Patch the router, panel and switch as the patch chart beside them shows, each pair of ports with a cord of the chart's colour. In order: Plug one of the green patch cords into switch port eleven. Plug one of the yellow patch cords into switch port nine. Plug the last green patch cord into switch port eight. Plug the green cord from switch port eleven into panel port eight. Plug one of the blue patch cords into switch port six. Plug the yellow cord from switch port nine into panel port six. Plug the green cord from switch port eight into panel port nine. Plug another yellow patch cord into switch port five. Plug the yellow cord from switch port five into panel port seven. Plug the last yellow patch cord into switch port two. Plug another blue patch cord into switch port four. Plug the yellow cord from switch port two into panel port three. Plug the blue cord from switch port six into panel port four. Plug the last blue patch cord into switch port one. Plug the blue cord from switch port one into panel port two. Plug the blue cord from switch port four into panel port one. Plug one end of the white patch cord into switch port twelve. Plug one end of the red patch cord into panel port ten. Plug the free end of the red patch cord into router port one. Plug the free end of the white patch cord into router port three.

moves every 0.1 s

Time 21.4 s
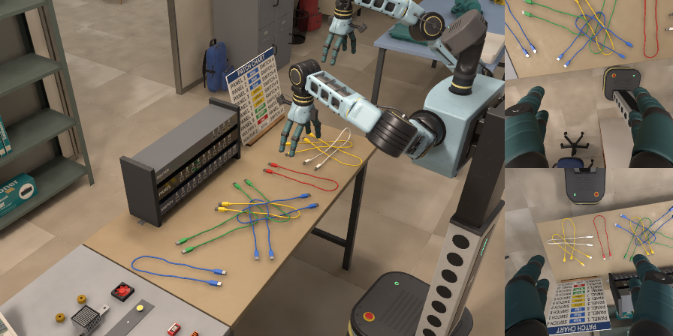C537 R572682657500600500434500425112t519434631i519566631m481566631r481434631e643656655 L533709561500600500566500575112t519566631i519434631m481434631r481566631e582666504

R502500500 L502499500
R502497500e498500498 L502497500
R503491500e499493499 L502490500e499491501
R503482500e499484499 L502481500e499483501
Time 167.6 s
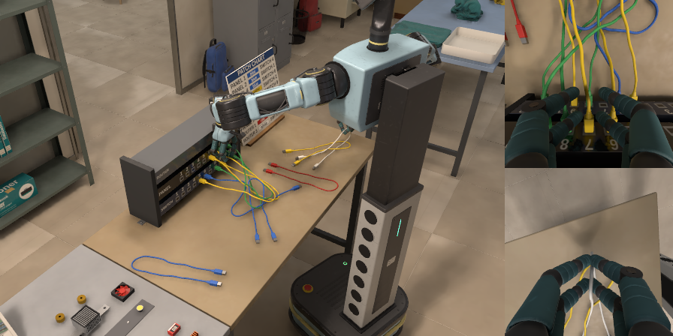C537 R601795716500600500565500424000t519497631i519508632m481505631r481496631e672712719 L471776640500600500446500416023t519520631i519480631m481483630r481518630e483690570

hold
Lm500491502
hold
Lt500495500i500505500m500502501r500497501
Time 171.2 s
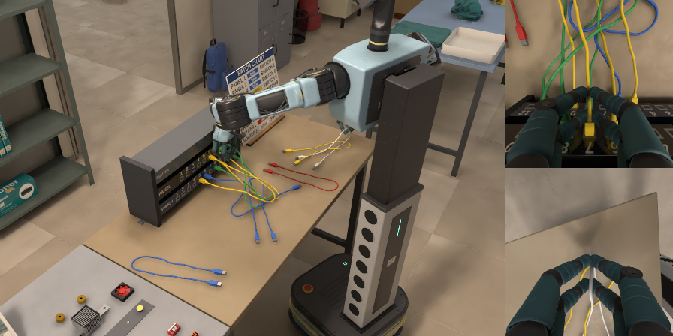C537 R601795716500600500565500424000t519497631i519508632m481505631r481496631e672712719 L471776640500600500445500416000t518507632i519491632m481493631r481510630e483690570

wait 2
L500499500t500467476i500545460m500541464r500460467
L502497500t500478485i500534474m500531477r500470479
L508487500t500500496i500507493m500504495r500495496
L519476501t500517499i500485499m500483500r500514501
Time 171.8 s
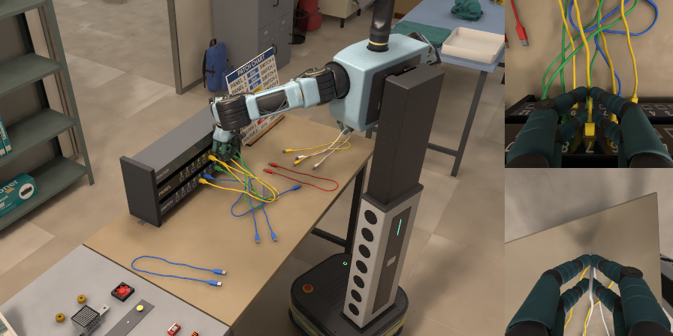C537 R601795716500600500565500424000t519497631i519508632m481505631r481496631e672712719 L472775640500600500446500416001t518508631i519491631m481493631r481511630e483690570

L541474503t500520500i500480500m500479501r500517501
L561481505500499500500t500520501i500478501m500477502r500519502e499495501
L572497512500493500500t500508501i500489501m500488501r500510501
L573511520500484499500m500496500
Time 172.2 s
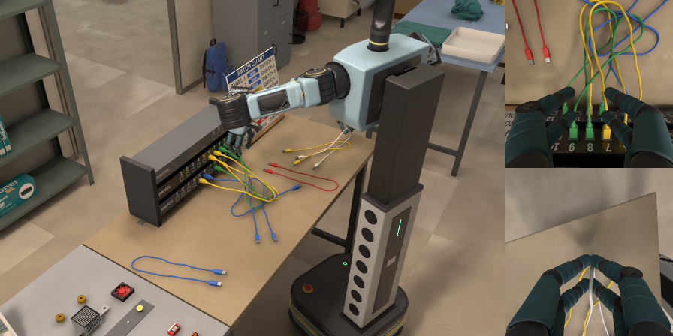C537 R601795716500600500565500424000t519497631i519508632m481505631r481496631e672712719 L489769642499600500447500415039t518528631i519473631m481473631r481527631e483689569

L571520529500470499500t500499500
L569524535500459499500
L567526538500452500500
L566528539501449500500
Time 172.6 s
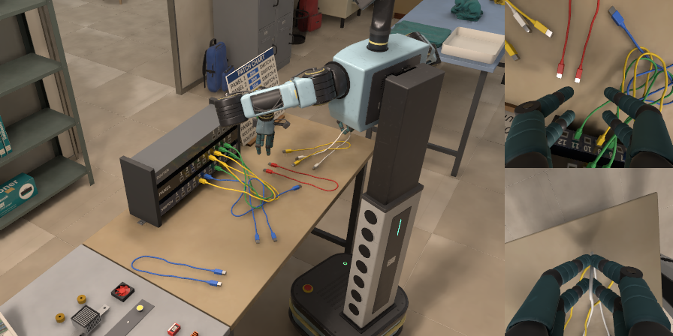C537 R601795717500600500565500424000t519497631i519508632m481505631r481496631e672712719 L510775652499600500480499402039t518527631i519472631m481473631r481527631e481698587

L565530539501448500500
L564532539501448500500e526543559
L562535538501451500500e533542555
L558536535502457500500e538540548
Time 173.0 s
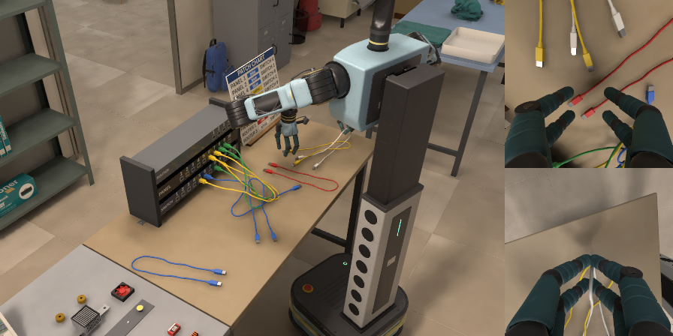C537 R601795717500600500565500424000t519497631i519508632m481505631r481496631e672712719 L534788667499600499547499412039t518527631i519472631m481473631r481527631e489713609

L548533528502471500500e536532536
L535526520502484499500
L520516511
hold
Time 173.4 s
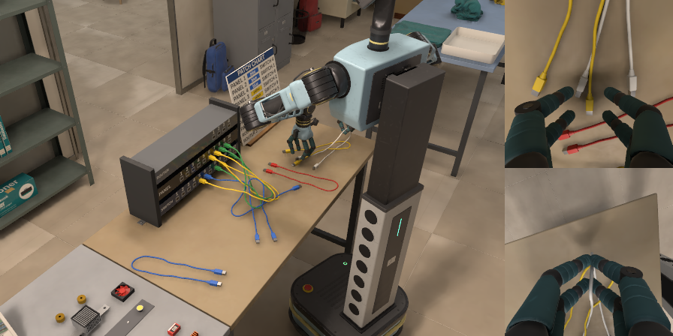C537 R601795717500600500565500424000t519497631i519508632m481505631r481496631e672711719 L548797676500600500569500427039t518527631i519473631m481473631r481527631e500722619

hold
L500501499
hold
L500500499t500492500i500496500m500508500r500492500
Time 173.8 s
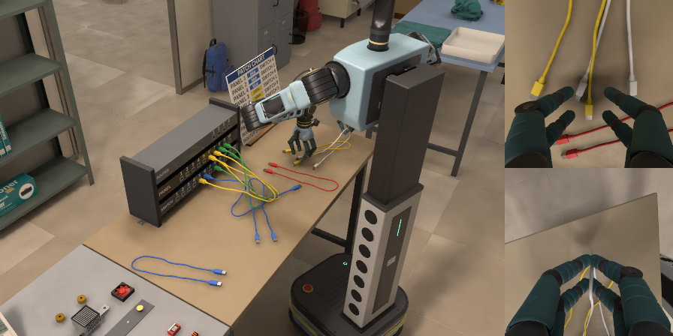C537 R601795717500600500565500424000t519497631i519508632m481505631r481496631e672711719 L549798676500600500569500427039t518527631i519473631m481473631r481527631e500723620

Lm500509500r500491500
hold
hold
hold
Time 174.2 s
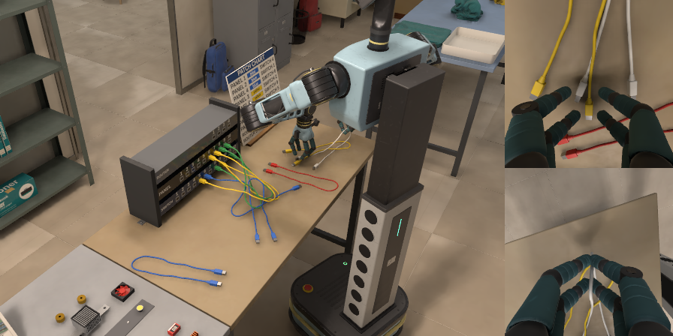C537 R601795717500600500565500424000t519497631i519508632m481505631r481496631e672711719 L549798676500600500569500427034t518519631i519469631m481481631r481519631e500723619

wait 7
L499500498
hold
hold
hold
hold
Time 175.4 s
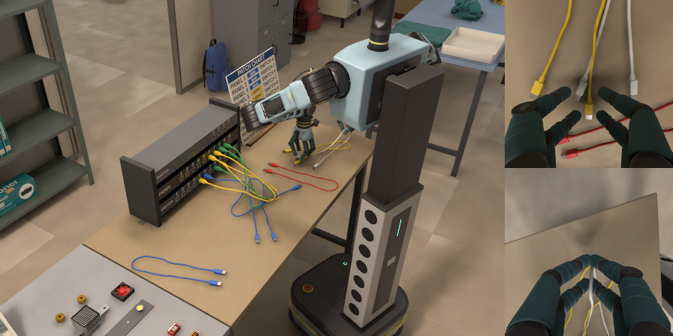C537 R601795717500600500565500424000t519497631i519508632m481505631r481496631e672711719 L548798676500600500569500427034t518519631i519469631m481481631r481518631e500723619

L499505497500501501500
L498511496
L498516496
L499517497
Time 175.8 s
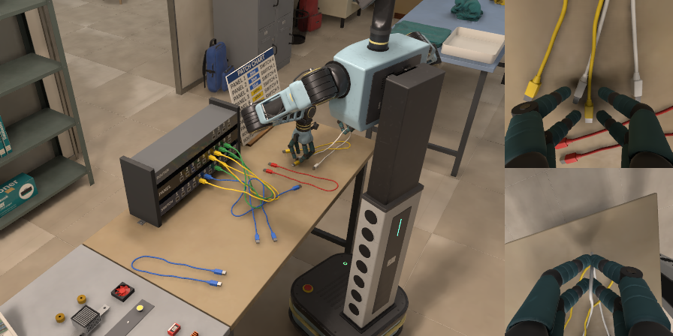C537 R601795717500600500565500424000t519497631i519508632m481505631r481496631e672711719 L548802675500600500568500427034t518519631i519469631m481481631r481518631e501724619

L499514498
L500510499
L500505499
L500502499
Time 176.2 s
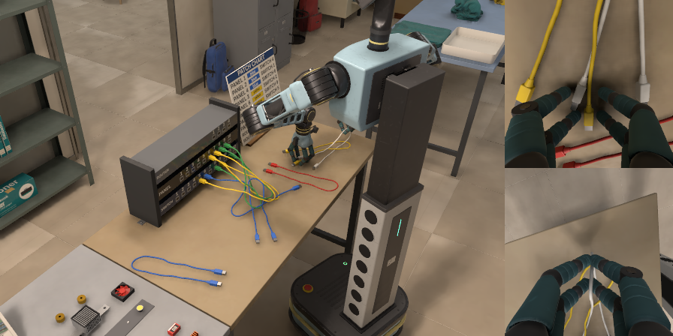C537 R601795717500600500565500424000t519497631i519508632m481505631r481496631e672711719 L548805675500600500568500427034t518519631i519469631m481481631r481518631e502725619

hold
Lt500501500
hold
Lm500508500r500501500
Lt501501501m500518493r500497500
Lr500483494
Lm500517492r500484495
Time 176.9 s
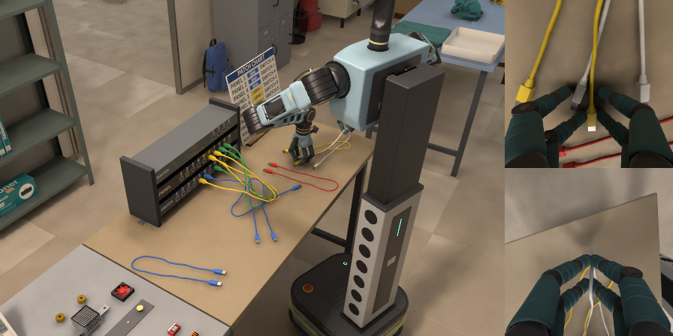C537 R601795717500600500565500424000t519497631i519508632m481505631r481496631e672711719 L548805675500600500568500427035t519520631i519469631m481492628r481518631e502725619

Lm500516491
Lt500501500
Lt499500500
Lm500515492
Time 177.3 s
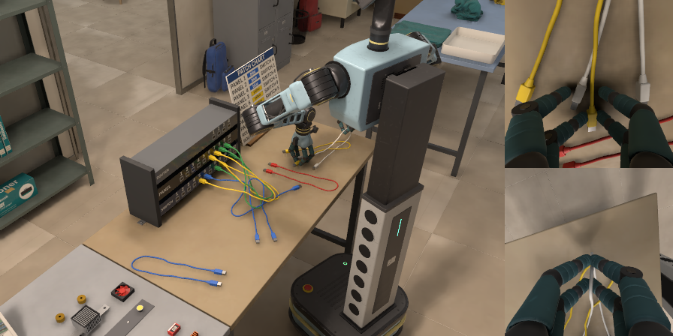C537 R601795717500600500565500424000t519497631i519508632m481505631r481496631e672711719 L548805675500600500568500427035t519520631i519469631m481493628r481517631e502725619

Lt498500499
hold
hold
Lt501500501
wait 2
L497489500t501500500
L492480501500503500500
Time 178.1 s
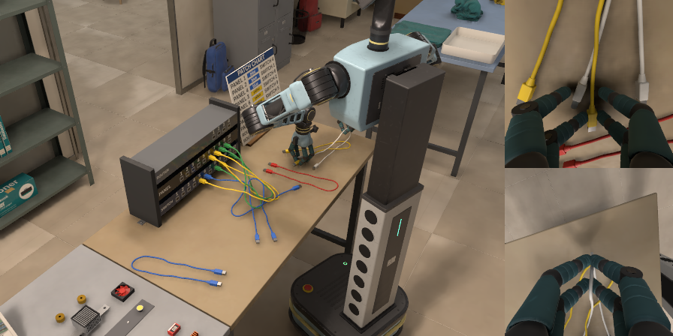C537 R601795717500600500565500424000t519497631i519508632m481505631r481496631e672711719 L547804675500600500568500426034t519520631i519469631m481493627r481517632e502725619

L480479504500515500500
L470487507500529500500
L462496509500538500500e484479502
L462502509500538500500
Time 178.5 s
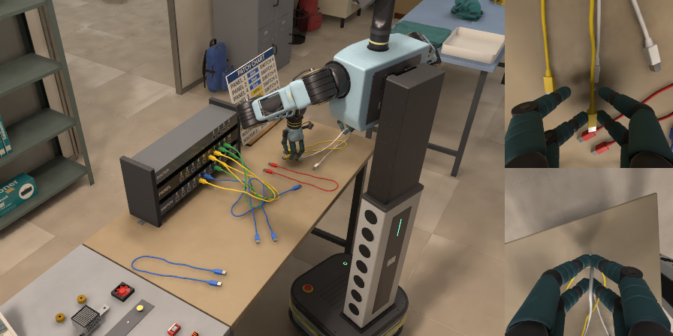C537 R601795717500600500565500424000t519497631i519508632m481505631r481496631e672711719 L537800678500600500540501408035t519520631i519469631m481493627r481517632e497719618

L470512506499526500500
L482519503
L492517501500504500500
hold
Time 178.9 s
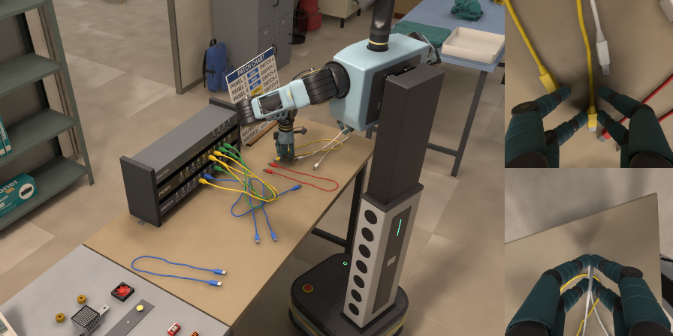C537 R601795717500600500565500424000t519497631i519508632m481505631r481496631e672712719 L531805679500600500524500403035t519520631i519469631m481493627r481517632e496718619

hold
hold
hold
Lt500495500i500505500m500492504r500499500
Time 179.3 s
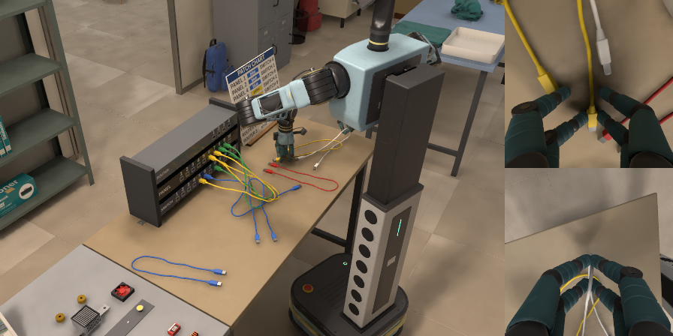C537 R601795717500600500565500424000t519497631i519508632m481505631r481496631e672712719 L531805679500600500524500403035t519520631i519469631m481493627r481517632e496718619

L500500499
Lt500495500i500505500m500493503
Lt500494500i500506500r500499499
Lt500495500i500506500
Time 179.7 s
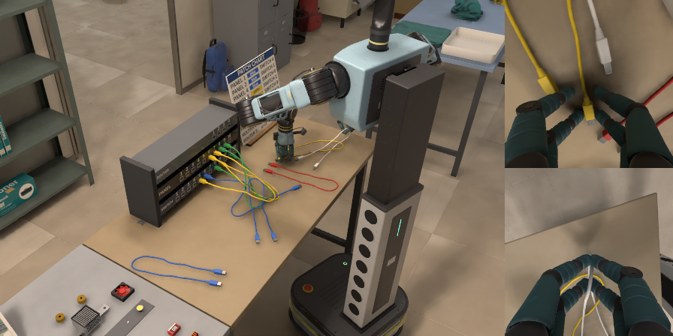C537 R601795717500600500565500424000t519497631i519508632m481505631r481496631e672712719 L531805679500600500524500403022t519513631i519475631m481486631r481517631e496718619

Lt500494500i500506500
Lt500494500i500506500
Lt500494500i500506500
Li500506500
